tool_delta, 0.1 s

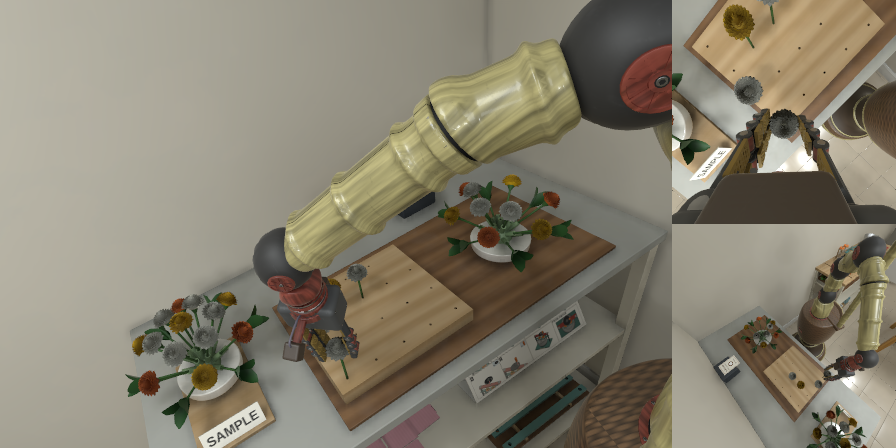R -126 619 475, 5 98 21, 96 0 -26, 43. Base. Camera 761, -12 59 80, 98 20 0

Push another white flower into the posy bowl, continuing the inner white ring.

R506500473500500500491 B500500500
